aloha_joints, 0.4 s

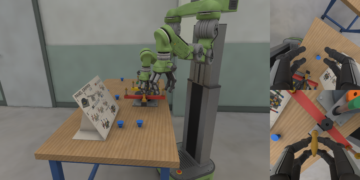R joints -38 -5 68 45 128 137 -33, 440 85 168, 1 0 -100, -94 -33 -1, 9, tips 18 -13 146, 18 12 146, -18 5 144, -18 -6 144. L joints 27 -1 94 22 114 155 -88, 489 400 295, 0 -1 -100, 100 7 0, 51, tips 18 33 147, 18 -33 147, -18 -34 146, -18 34 147. Torso joints 835. Base. Camera 875 1092 572, -31 -89 -33, -94 34 -2
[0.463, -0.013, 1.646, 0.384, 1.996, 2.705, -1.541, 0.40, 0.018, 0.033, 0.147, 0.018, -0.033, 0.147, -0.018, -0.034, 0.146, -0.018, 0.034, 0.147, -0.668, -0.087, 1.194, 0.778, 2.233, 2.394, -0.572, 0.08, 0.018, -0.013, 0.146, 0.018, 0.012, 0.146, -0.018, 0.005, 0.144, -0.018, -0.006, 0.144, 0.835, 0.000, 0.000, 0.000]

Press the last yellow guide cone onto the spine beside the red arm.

[0.462, -0.007, 1.643, 0.381, 1.995, 2.706, -1.541, 0.41, 0.018, 0.034, 0.147, 0.018, -0.034, 0.147, -0.018, -0.034, 0.147, -0.018, 0.033, 0.147, -0.665, -0.082, 1.189, 0.771, 2.237, 2.397, -0.575, 0.00, 0.018, -0.004, 0.142, 0.018, 0.000, 0.141, -0.018, -0.005, 0.140, -0.018, 0.004, 0.140, 0.834, 0.000, 0.000, 0.000]
